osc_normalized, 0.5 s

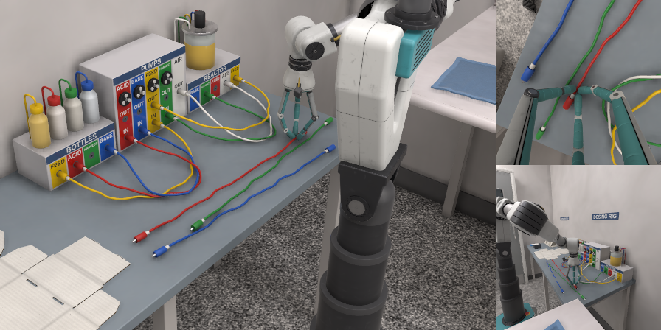R 338 -450 804, 0 0 -100, 99 -14 0, 6, tips 0 -12 200, 4 3 201, -9 5 199. Base. Camera -275 1092 1795, 37 -75 -55, -89 -46 3

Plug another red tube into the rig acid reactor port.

[0.003, -0.002, 0.057, 0.000, 0.000, 0.000, 0.82, 0.000, 0.110, -0.045, -0.124, -0.064, -0.070, 0.131, -0.068, -0.062, 0.000, 0.000, 0.000]
